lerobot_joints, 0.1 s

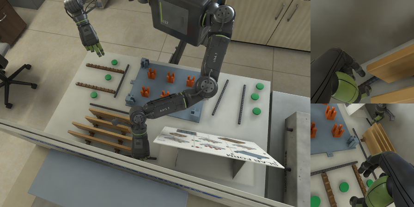R joints 79 74 -61 116 107 -73 -18, 403 -253 192, 0 0 -100, 50 87 0, 49, tips 15 15 124, 23 79 125, 7 78 125, -10 40 66, -21 39 59. L joints 73 20 -73 59 31 -79 71, 687 212 36, 4 9 -100, -85 -53 -8, 9, tips 14 -31 124, 15 -65 125, 6 -44 71, -10 -41 63, -21 -40 57. Torso joints 349. Base. Camera 740 435 916, -31 -33 -89, -59 80 -9
{"right_j1.pos": 79.2, "right_j2.pos": 74.5, "right_j3.pos": -60.9, "right_j4.pos": 116.0, "right_j5.pos": 107.3, "right_j6.pos": -72.8, "right_j7.pos": -18.4, "right_grip.pos": 51, "right_thumb_x.pos": 15.0, "right_thumb_y.pos": 14.6, "right_thumb_z.pos": 124.5, "right_index_x.pos": 23.5, "right_index_y.pos": 78.8, "right_index_z.pos": 125.4, "right_middle_x.pos": 6.9, "right_middle_y.pos": 78.3, "right_middle_z.pos": 124.9, "right_ring_x.pos": -9.9, "right_ring_y.pos": 40.3, "right_ring_z.pos": 65.6, "right_little_x.pos": -21.5, "right_little_y.pos": 38.8, "right_little_z.pos": 59.4, "left_j1.pos": 73.4, "left_j2.pos": 20.2, "left_j3.pos": -73.1, "left_j4.pos": 58.7, "left_j5.pos": 31.0, "left_j6.pos": -78.7, "left_j7.pos": 70.7, "left_grip.pos": 9, "left_thumb_x.pos": 14.5, "left_thumb_y.pos": -30.6, "left_thumb_z.pos": 124.2, "left_index_x.pos": 15.0, "left_index_y.pos": -65.4, "left_index_z.pos": 124.7, "left_middle_x.pos": 6.3, "left_middle_y.pos": -43.8, "left_middle_z.pos": 70.8, "left_ring_x.pos": -10.0, "left_ring_y.pos": -41.2, "left_ring_z.pos": 62.9, "left_little_x.pos": -21.4, "left_little_y.pos": -40.2, "left_little_z.pos": 57.1, "t1.pos": 348.5, "forward.pos": 0.0, "left.pos": 0.0, "turn_left.pos": 0.0}

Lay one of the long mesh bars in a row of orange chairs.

{"right_j1.pos": 79.2, "right_j2.pos": 74.5, "right_j3.pos": -60.9, "right_j4.pos": 116.0, "right_j5.pos": 107.3, "right_j6.pos": -72.8, "right_j7.pos": -18.4, "right_grip.pos": 51, "right_thumb_x.pos": 14.9, "right_thumb_y.pos": 14.2, "right_thumb_z.pos": 124.5, "right_index_x.pos": 23.5, "right_index_y.pos": 79.3, "right_index_z.pos": 125.2, "right_middle_x.pos": 6.9, "right_middle_y.pos": 78.3, "right_middle_z.pos": 124.9, "right_ring_x.pos": -10.0, "right_ring_y.pos": 39.9, "right_ring_z.pos": 65.0, "right_little_x.pos": -21.3, "right_little_y.pos": 39.1, "right_little_z.pos": 59.2, "left_j1.pos": 73.0, "left_j2.pos": 23.6, "left_j3.pos": -71.4, "left_j4.pos": 67.0, "left_j5.pos": 32.5, "left_j6.pos": -83.0, "left_j7.pos": 72.6, "left_grip.pos": 10, "left_thumb_x.pos": 14.6, "left_thumb_y.pos": -30.2, "left_thumb_z.pos": 124.2, "left_index_x.pos": 14.7, "left_index_y.pos": -65.3, "left_index_z.pos": 125.7, "left_middle_x.pos": 6.2, "left_middle_y.pos": -43.7, "left_middle_z.pos": 72.0, "left_ring_x.pos": -10.0, "left_ring_y.pos": -41.2, "left_ring_z.pos": 64.1, "left_little_x.pos": -21.4, "left_little_y.pos": -40.2, "left_little_z.pos": 58.9, "t1.pos": 348.5, "forward.pos": 0.1, "left.pos": 0.0, "turn_left.pos": 0.0}
